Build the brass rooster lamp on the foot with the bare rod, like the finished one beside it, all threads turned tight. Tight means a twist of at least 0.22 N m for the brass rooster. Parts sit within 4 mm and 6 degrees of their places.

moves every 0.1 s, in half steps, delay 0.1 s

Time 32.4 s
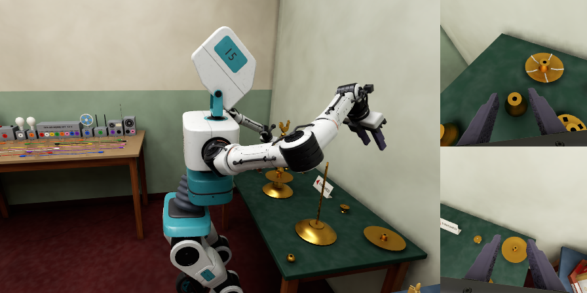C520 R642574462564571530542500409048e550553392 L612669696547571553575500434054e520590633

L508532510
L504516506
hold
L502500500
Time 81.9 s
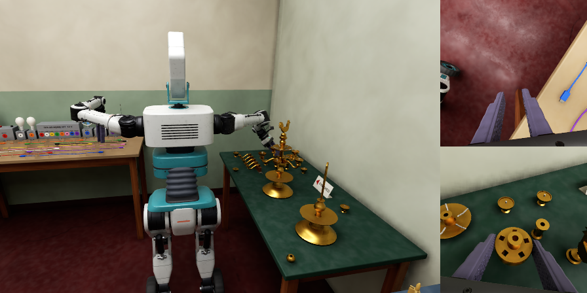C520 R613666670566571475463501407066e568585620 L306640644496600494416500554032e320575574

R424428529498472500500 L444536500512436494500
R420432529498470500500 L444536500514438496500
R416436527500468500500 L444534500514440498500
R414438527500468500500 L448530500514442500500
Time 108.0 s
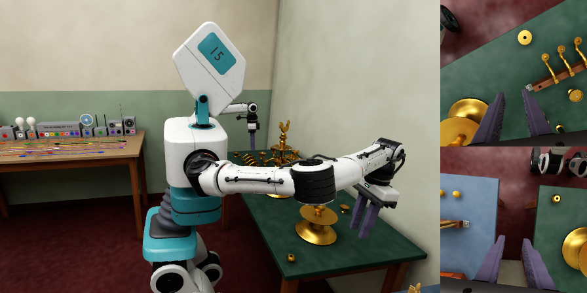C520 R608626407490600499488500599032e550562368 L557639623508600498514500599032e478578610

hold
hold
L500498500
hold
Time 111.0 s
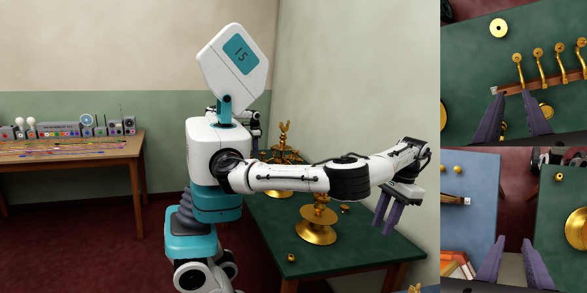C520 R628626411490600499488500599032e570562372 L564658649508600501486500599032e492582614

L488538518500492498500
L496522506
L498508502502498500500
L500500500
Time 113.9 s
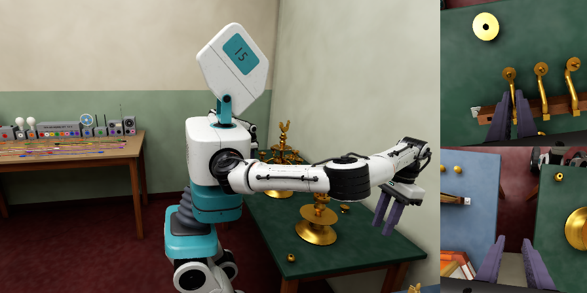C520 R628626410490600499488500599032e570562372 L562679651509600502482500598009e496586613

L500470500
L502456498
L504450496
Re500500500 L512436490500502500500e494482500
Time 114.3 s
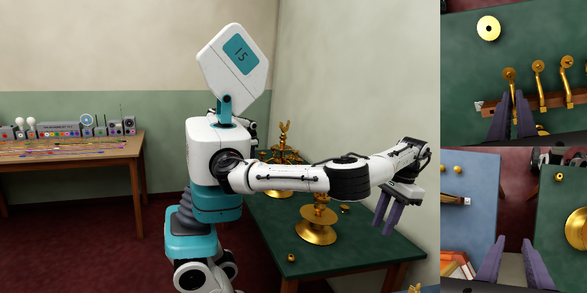C520 R628626410490600499488500599032e570562372 L562670651509600502482500598009e493585614

L522420482
L532408472498504500500
L538406466
L542408462500504500500
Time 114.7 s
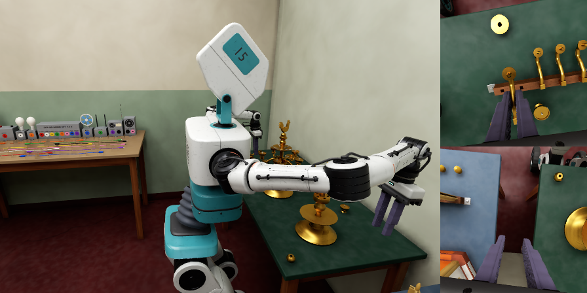C520 R628626410490600499488500599032e570562372 L569652645509600501485500599009e494581614

L542408460
L542410458500504500500
L544412456e540468492
L544414454500502502500
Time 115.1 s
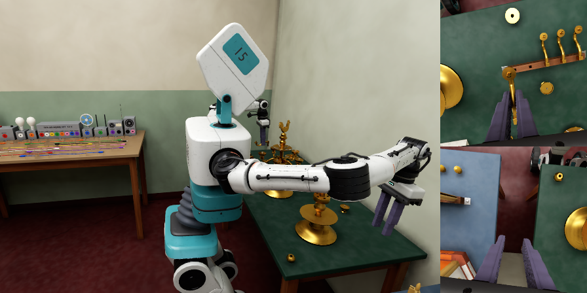C520 R628626411490600499488500599032e570562372 L578632636509600501487500599009e501576613

L544412454500502502500
L544414452500502500500
L546416450
L544418446500502500500
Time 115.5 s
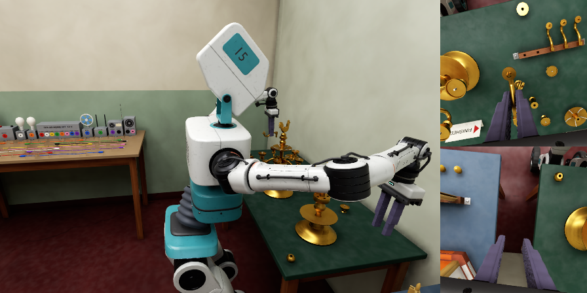C520 R628626411490600499488500599032e570562372 L588613626509600501488500599009e512568609

L544418444e552452468
L544420442500502500500
L544422440
L545426436
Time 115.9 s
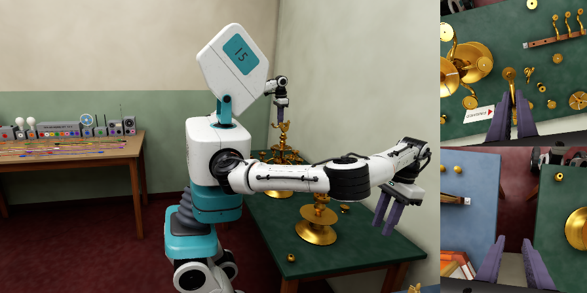C520 R628626410490600499488500599032e570562372 L597595613508600501490500599009e524558601

L543428434
L541430428
L539436422500498500500
L535444416500496500500
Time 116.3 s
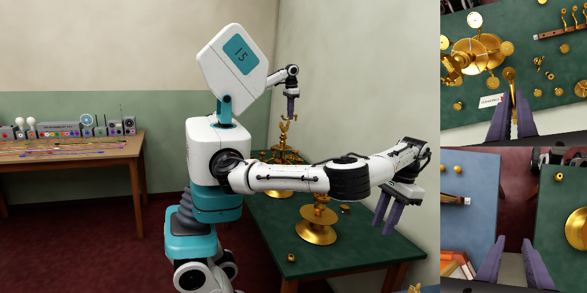C520 R628626410490600499488500599032e570562372 L606580598508600501489500599009e536550589

L533452410500494498500e534466444
L525464404500494500500e522472450
L519478398500494500500e518480460
L511494394498492500500e506482474
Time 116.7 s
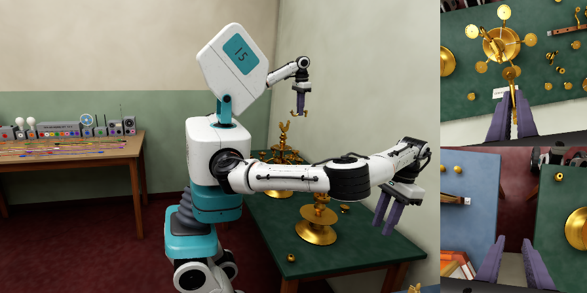C520 R628626410490600499488500599032e570562372 L612572577508600502484499599009e542544578

L503506394498492500500e500484484
L495520396498492500500e496486492
L489530396498492500500e496490494
L485540400498492500500e500498496
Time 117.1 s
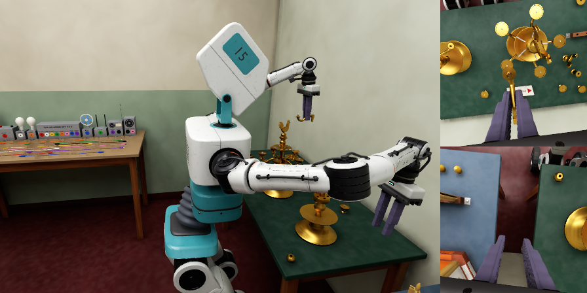C520 R628626410490600499488500599032e570562372 L611576554509600503478499598009e541540575

L481544404498492500500
L479548408498492500500
L477552410498492500500
L475556412498494502500
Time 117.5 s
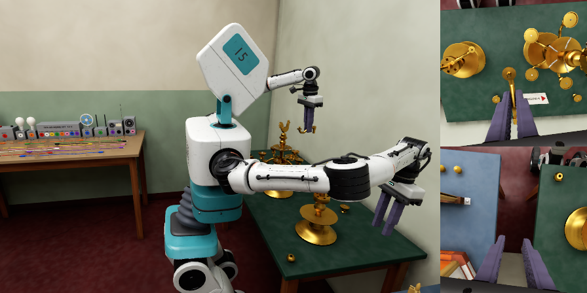C520 R628626410490600499488500599032e570562372 L607587533509600503472500596009e543542574

L475558412498494502500e514502482
L473560414498494500500
L471562416500494500500
L471562420500494500500
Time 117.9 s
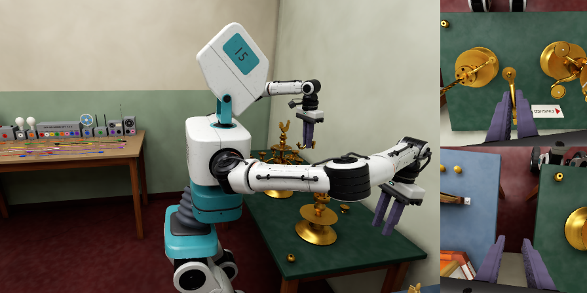C520 R628626410490600499488500599032e570562372 L601600515508600503468500595009e547543569

L471562420498494500500
L469564422498496500500
L469562426500496500500
L475552438500496500500
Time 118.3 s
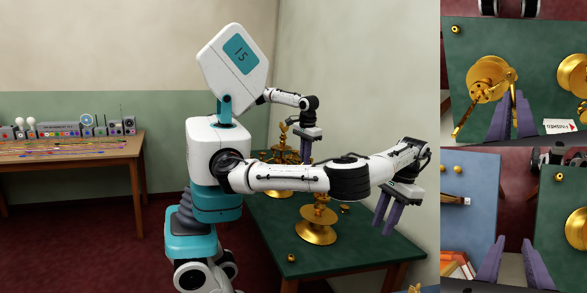C520 R628626411490600499488500599032e570562372 L594614498508600504464500593009e553545561

L480538454
L488520476498498502500
hold
hold
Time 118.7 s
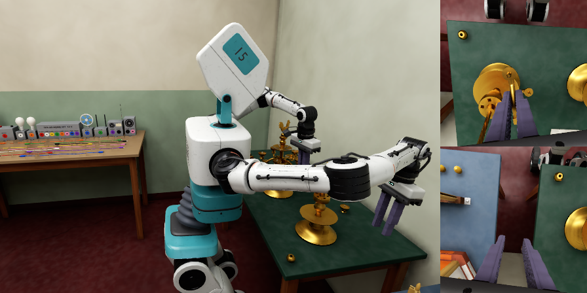C520 R628626410490600499488500599032e570562372 L592619491508600503463500593009e555547557

hold
L500500500
L502500496
L510504478
L516508458
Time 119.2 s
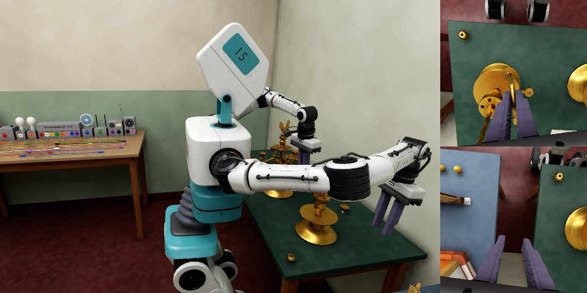C520 R628626411490600499488500599032e570562372 L592619490508600503462500593009e556547555

L520512446
L522516444
L518520456498502498500
L514526470
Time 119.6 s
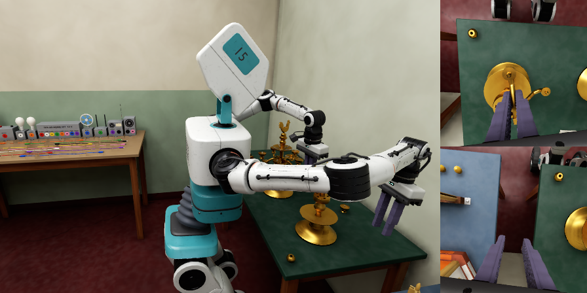C520 R628626410490600499488500599032e570562372 L596622479507600503463500593009e560551544

L508530482498500500500
L504530492
L502530498
L500528498e502506498
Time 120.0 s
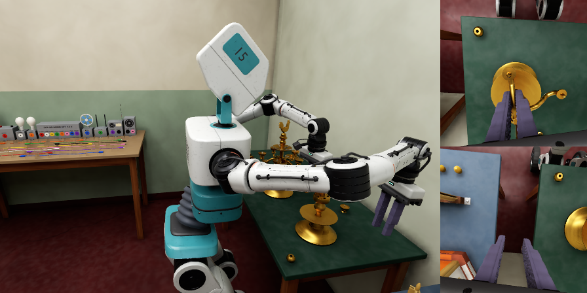C520 R628626410490600499488500599032e570562372 L598629476507600502463500593009e561554542

L498522500
L498516500
L500516500
L500516500
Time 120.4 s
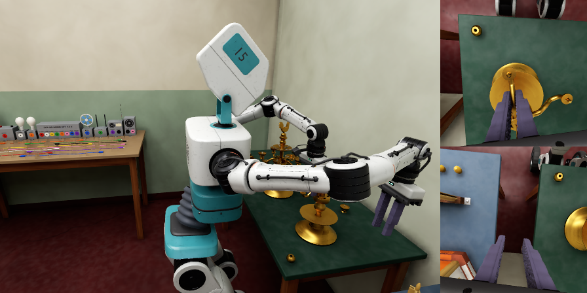C520 R628626410490600499488500599032e570562372 L598634476508600502463501593009e562556542

L500518500
L500520500
L500520500
L500518500
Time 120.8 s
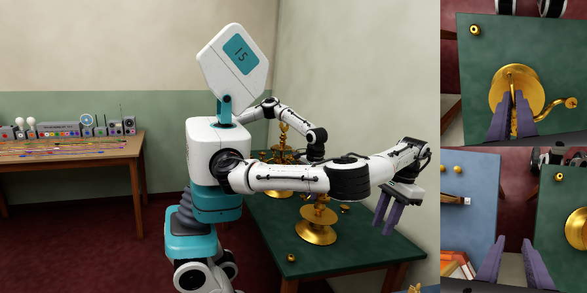C520 R628626410490600499488500599032e570562372 L598638476508600502463501593009e563558542

hold
hold
hold
L500500500
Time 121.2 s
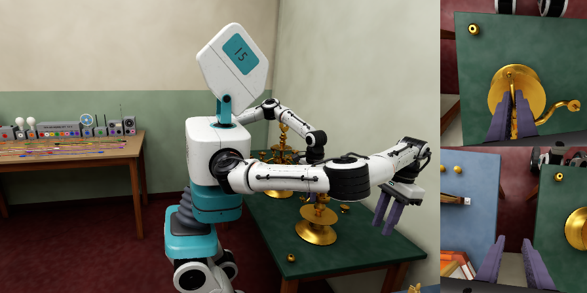C520 R628626410490600499488500599032e570562372 L598639476508600503463501593009e563558542

hold
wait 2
L500500500500500500523
hold
hold
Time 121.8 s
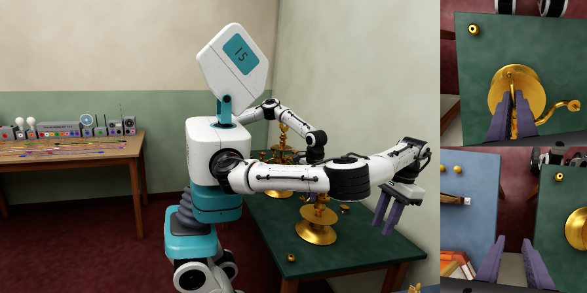C520 R628626410490600499488500599032e570562372 L598639476508600503463501593009e563558542

hold
hold
L500488500
L500474500
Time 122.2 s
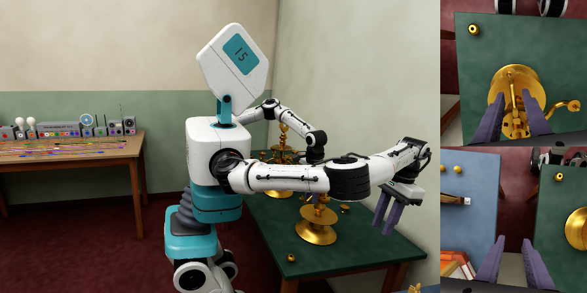C520 R628626410490600499488500599032e570562372 L598639476508600503463500593032e563558542

L502458512
L506446530
L512440554500502500500
L517444576
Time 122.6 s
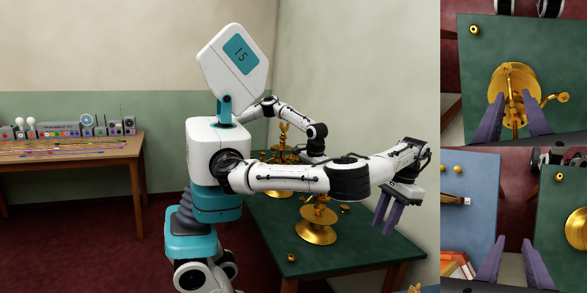C520 R628626410490600499488500599032e570562372 L599629480508600502463501593032e560553548

L519450590500502502500e475480568
L519456598500504502500e473482568
L519460600e471490568
L519464600500502500500e471494562
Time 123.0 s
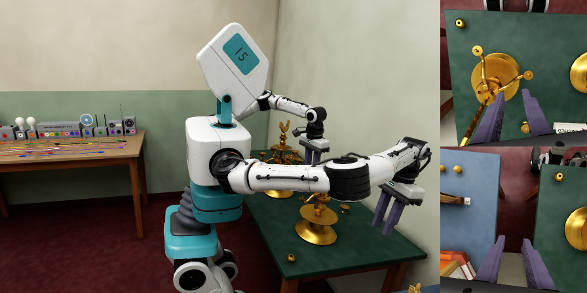C520 R628626410490600499488500599032e570562372 L603618500508600502465501594032e555550563

L521468600502504500500
L519468600502504502500
L519468600
L519468602500504500500
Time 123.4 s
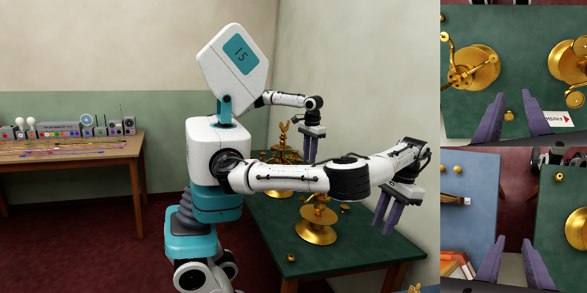C520 R628626410490600499488500599032e570562372 L607611522507600501468501595032e549551575

L517470602e470498540
L515470602502504500500e472494532
L513468602502504500500
L511468602502504500500
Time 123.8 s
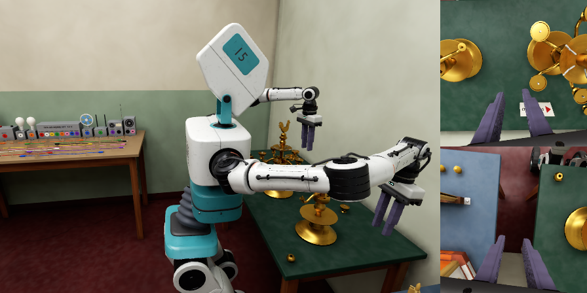C520 R628626410490600499488500599032e570562372 L611604544507600501471501596032e542551583

L507470602502504500500
L505472602502506500500
L499476604502506498500e476500524
L491484606500506498500e474498526
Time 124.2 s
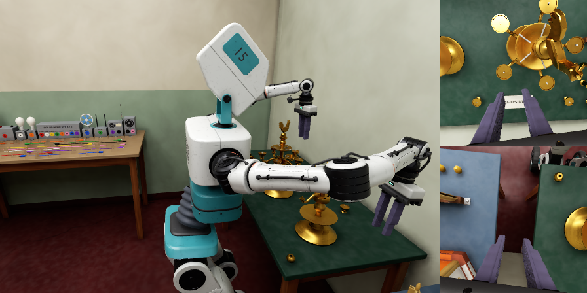C520 R628626410490600499488500599032e570562372 L612598567507600501475501597032e538551588

L483496606500504500500
L477506604502504500500
L471518600502504500500
L463528598502504500500
